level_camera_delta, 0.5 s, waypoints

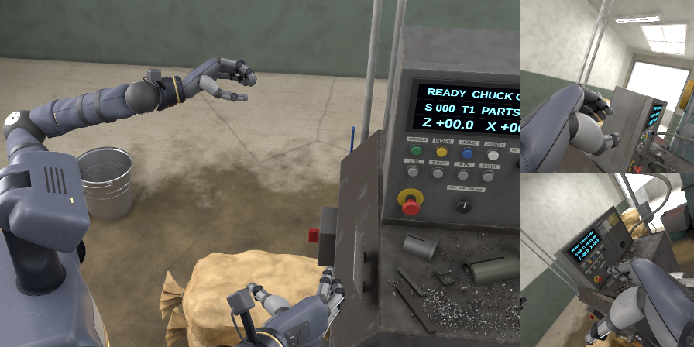R 40 798 740, -13 30 94, 99 -6 16, 96, tips 15 -12 123, 21 106 124, 4 106 125, -13 107 122, -28 104 102. L -38 813 1319, 92 28 -27, -38 51 -77, 30, tips 15 -24 125, 21 -69 125, 4 -70 125, -12 -71 122, -27 -72 109. Camera 2308, -1 62 78, 100 1 0

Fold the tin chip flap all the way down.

R500500500 L626587444557521498501t500500500i500500500m500500500r500500500l500500500
